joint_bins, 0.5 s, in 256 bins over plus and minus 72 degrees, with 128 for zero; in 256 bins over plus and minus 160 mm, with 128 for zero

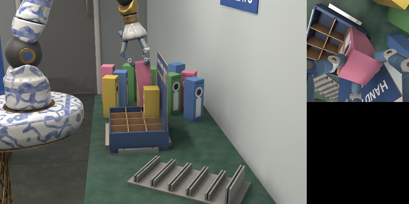R joints -18 17 20 109 -22 52 53, 452 207 255, 20 -11 -97, 98 -5 20, 55, tips 0 -30 145, 34 17 146, -34 17 146. Torso joints 580. Base. Camera 244 -1251 569, 17 94 -31, 98 -17 0

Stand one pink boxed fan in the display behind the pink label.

128 130 126 127 125 127 129 72 128 127 129 128 128 128 129 128 128 128 128 128 128
